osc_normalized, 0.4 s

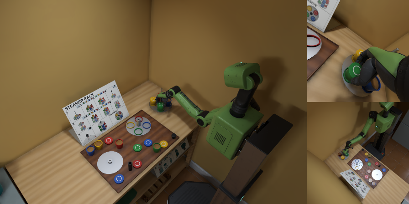R 659 -141 68, 0 0 -100, 100 4 0, 51, tips 15 14 124, 25 79 125, 6 80 125, -10 43 56. Base. Camera -188 764 1259, 52 -50 -69, -66 -75 4

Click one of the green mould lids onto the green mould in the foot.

[0.000, -0.002, -0.003, 0.000, 0.000, 0.000, -0.23, -0.013, -0.187, 0.036, 0.011, 0.109, 0.011, 0.000, 0.105, 0.020, 0.000, 0.000, 0.000, 0.000, 0.000, 0.000]
